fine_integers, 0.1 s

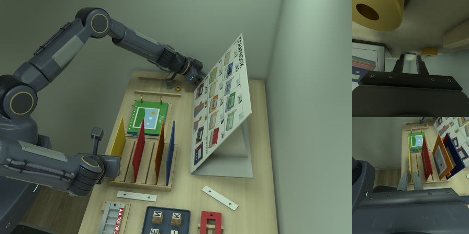R 390 123 143, -16 78 -60, 98 19 0, 15. L 545 732 15, 75 33 -57, -40 92 0, 32. Base. Camera 784 -551 966, -21 72 -66, 95 30 2
39039,12270,14306,-14749,-17941,-7363,1535,54544,73160,1511,-4529,21454,2332,3171,0,0,0

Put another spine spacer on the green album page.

39054,12278,14302,-14750,-17939,-7358,1535,54563,73151,1458,-4526,21451,2312,0,-1,0,-3
